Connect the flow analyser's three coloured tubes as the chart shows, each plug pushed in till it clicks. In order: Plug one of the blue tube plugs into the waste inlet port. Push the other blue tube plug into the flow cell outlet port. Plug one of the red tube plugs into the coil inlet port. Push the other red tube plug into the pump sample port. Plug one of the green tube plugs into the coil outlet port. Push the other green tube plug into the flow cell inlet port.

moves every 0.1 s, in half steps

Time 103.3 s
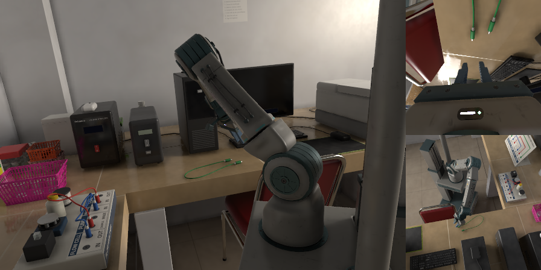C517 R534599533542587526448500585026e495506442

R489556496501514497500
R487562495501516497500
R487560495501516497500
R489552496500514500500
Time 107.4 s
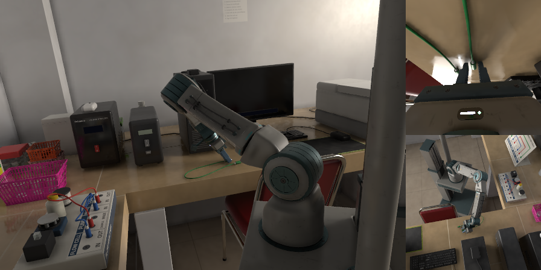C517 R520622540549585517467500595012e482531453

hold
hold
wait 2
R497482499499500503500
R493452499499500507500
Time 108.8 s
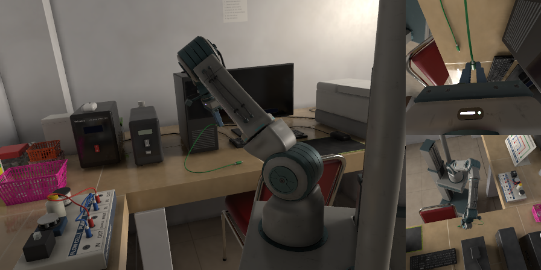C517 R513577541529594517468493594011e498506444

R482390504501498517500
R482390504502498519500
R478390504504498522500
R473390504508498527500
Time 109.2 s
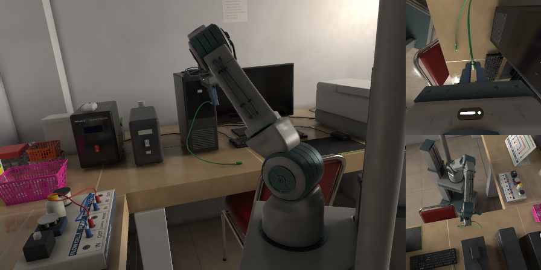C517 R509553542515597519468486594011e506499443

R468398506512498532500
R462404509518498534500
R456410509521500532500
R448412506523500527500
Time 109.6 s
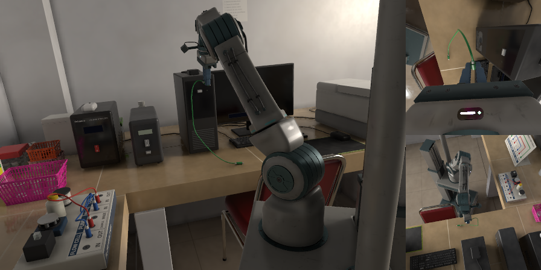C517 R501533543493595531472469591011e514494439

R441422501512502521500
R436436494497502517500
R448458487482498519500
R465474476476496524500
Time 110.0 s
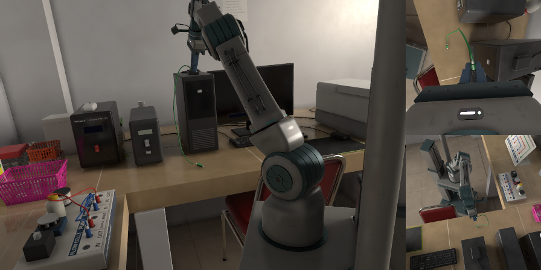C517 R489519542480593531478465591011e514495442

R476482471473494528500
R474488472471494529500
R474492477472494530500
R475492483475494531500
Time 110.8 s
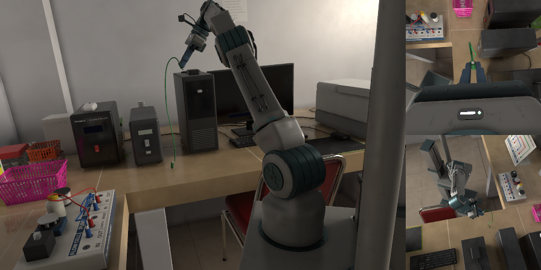C517 R477515534440580495480490597011e523501455

R454518481483496530500
R445534477485496525500
R442548474490498518500
R444558473494500511500
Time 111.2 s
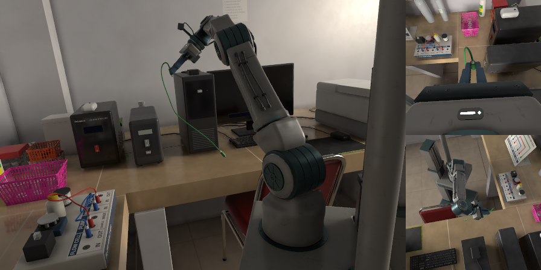C517 R467520530427567486478497598011e521499452

R447562465496500506500e474484463
R446562459498500505500
R445560446498500505500
R447560436498500505500
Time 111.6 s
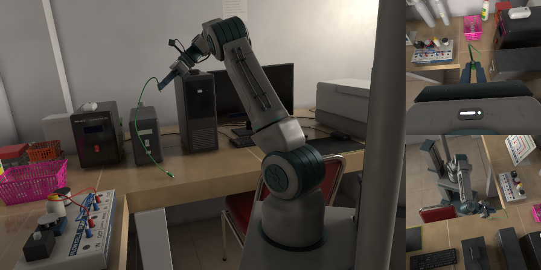C517 R454535521423562484478498598011e517495443

R446560430497500503500
R445560428497498503500
R442560427497498503500
R442560426499500503500
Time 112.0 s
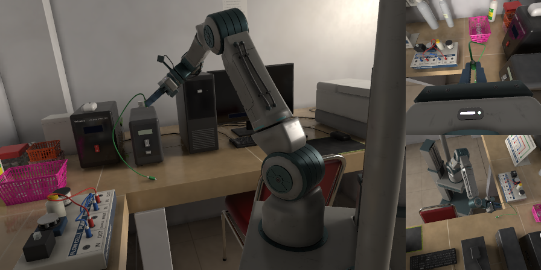C517 R444546508421559483478499598011e515491435

R443560425499500503500
R443558425498500505500
R444560427
R443560425499500503500
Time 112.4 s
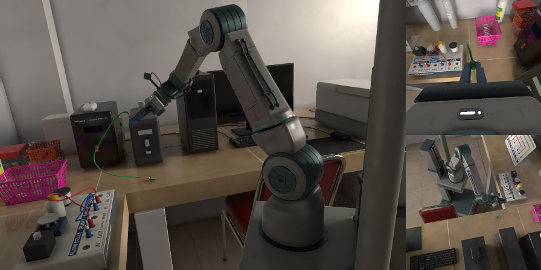C517 R431559492420557482478499598011e513489429

R441560424499500503500
R442560426497500503500
R444562427497500503500
R444560427500500504500e464512488
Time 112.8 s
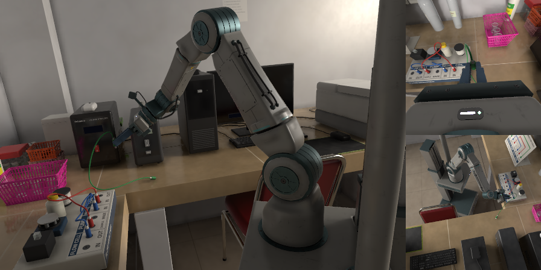C517 R417574474418555481478500598011e508491427

R444560427500500504500
R449564431
R461568448
R473572466
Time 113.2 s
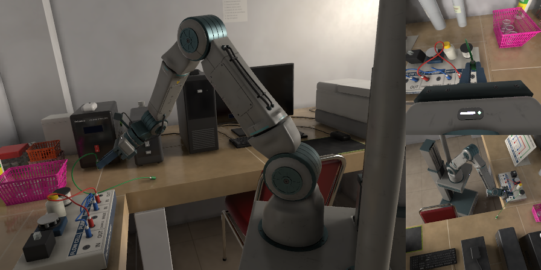C517 R407587460417553481478500598011e499495425

R485572483499500503500
R495568494
R500556500
R500540500
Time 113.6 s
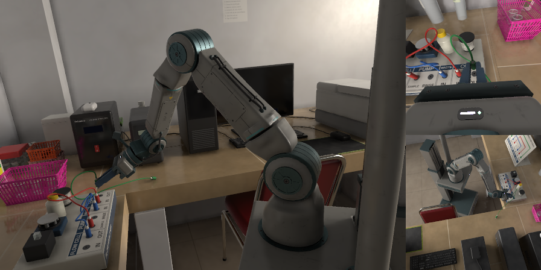C517 R405602458417552481478500597011e492502429

R500522500
hold
hold
hold
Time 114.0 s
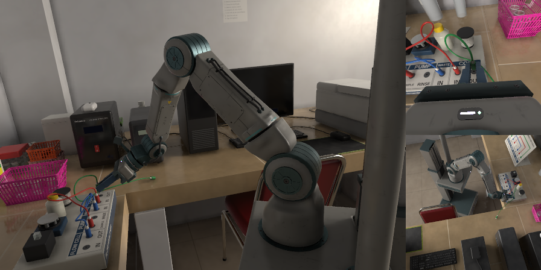C517 R405604458417552481478500597011e490503430

hold
hold
hold
hold
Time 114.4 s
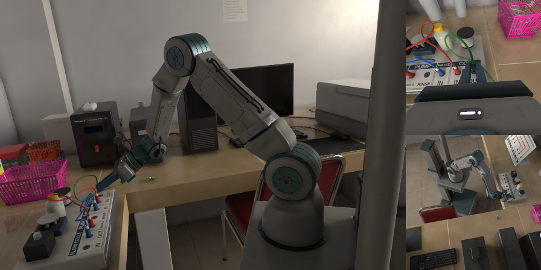C517 R405604458417552481478500597011e490503430

hold
hold
hold
hold
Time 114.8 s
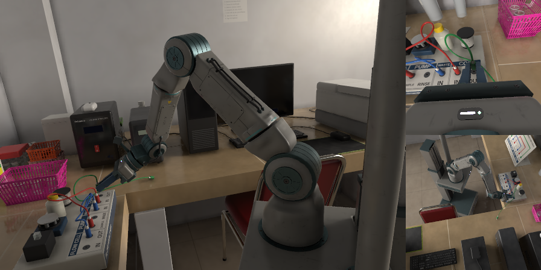C517 R405604458417552481478500597011e490503430

hold
hold
hold
hold
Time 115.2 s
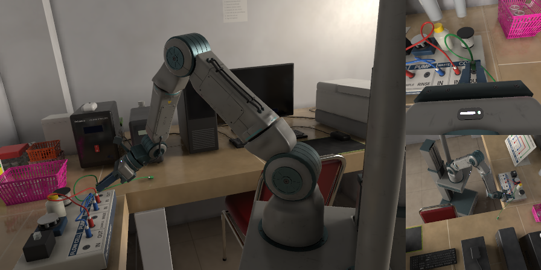C517 R405604458417552481478500597011e490503430

hold
hold
hold
hold
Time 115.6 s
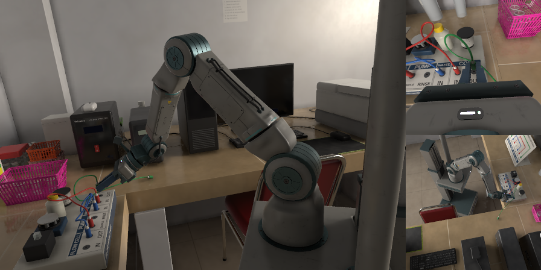C517 R405604458417552481478500597011e490503430

hold
hold
hold
hold
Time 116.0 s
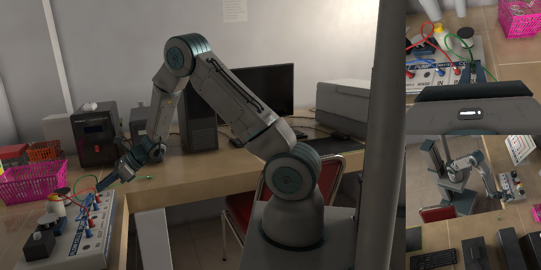C517 R405604458417552481478500597011e490503430

hold
hold
hold
hold
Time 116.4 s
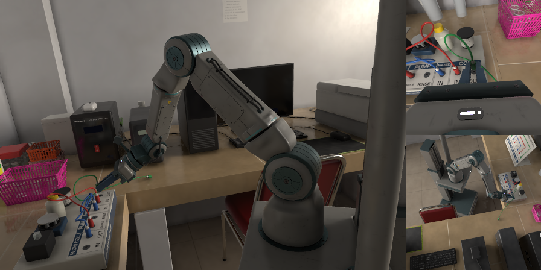C517 R405604458417552481478500597011e490503430

hold
hold
hold
hold
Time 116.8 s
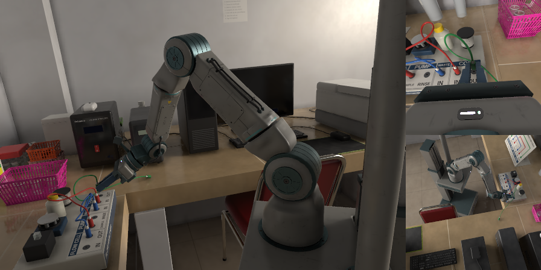C517 R405604458417552481478500597011e490503430

hold
R500502500
R500506500
R500508500
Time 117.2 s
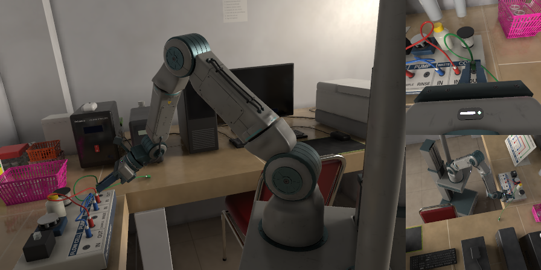C517 R405605458417552481478500597011e490504431

R500510500
R502512499
R500514500
R500514500
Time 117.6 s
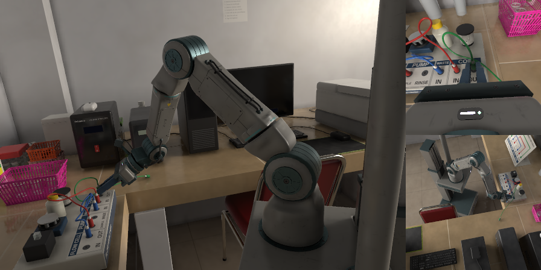C517 R405607457417552481478500597011e489505431

R498520501
R498522501
R498526501
hold
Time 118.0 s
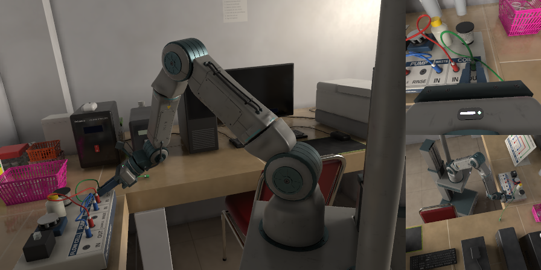C517 R405609457416551481477500597011e488507432

hold
R498518501500502496500
hold
hold
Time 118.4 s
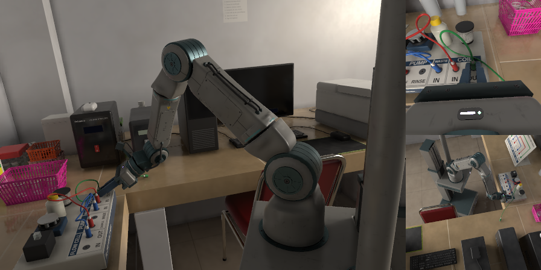C517 R405609457416551481478500597011e487507432

R498512501
R498506501
R498500501
R498496501
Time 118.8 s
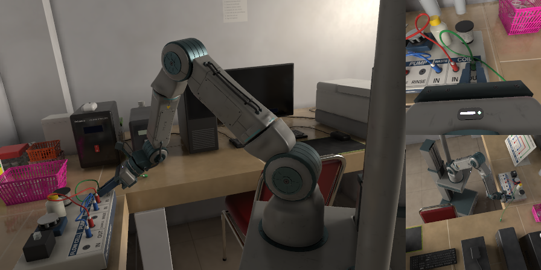C517 R405609457417552481478500598011e488506432

R498494501
hold
hold
hold
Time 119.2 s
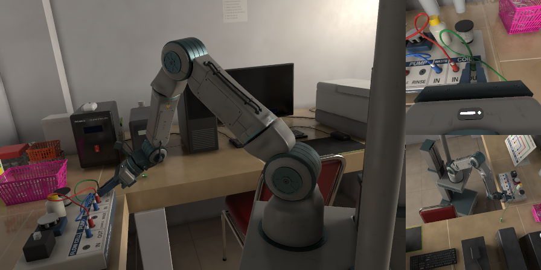C517 R405609457417553481478500598011e488506432

hold
hold
hold
hold
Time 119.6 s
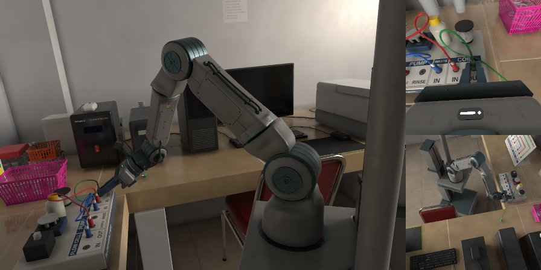C517 R405609457417553481478500598011e488506432

hold
hold
hold
hold
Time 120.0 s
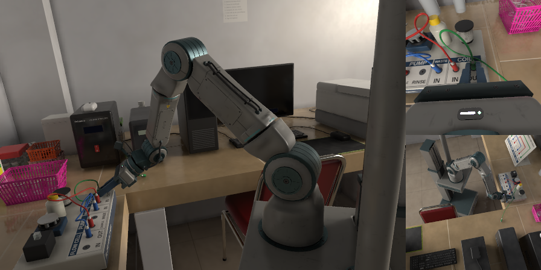C517 R405609457417553481478500598011e488506432

hold
hold
hold
hold
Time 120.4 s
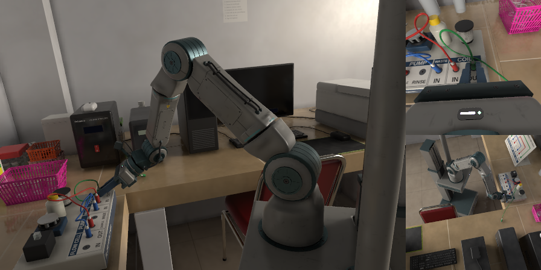C517 R405609457417553481478500598011e488506432

hold
hold
hold
hold
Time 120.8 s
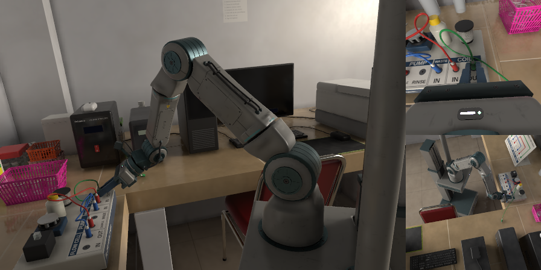C517 R405609457417553481478500598011e488506432

hold
hold
hold
hold
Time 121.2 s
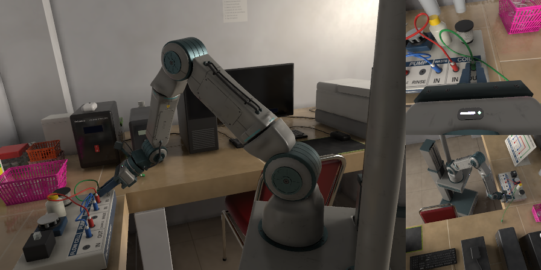C517 R405609457417553481478500598011e488506432

hold
hold
hold
hold
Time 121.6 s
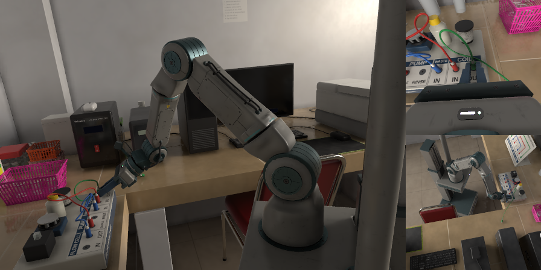C517 R405609457417553481478500598011e488506432

hold
hold
hold
hold
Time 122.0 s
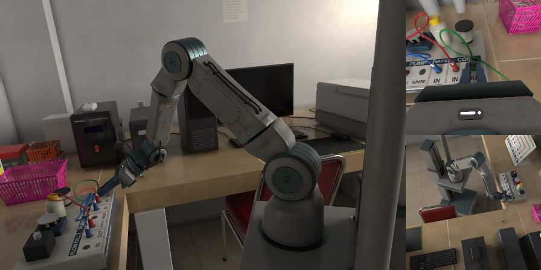C517 R405609457417553481478500598011e488506432

hold
hold
hold
hold
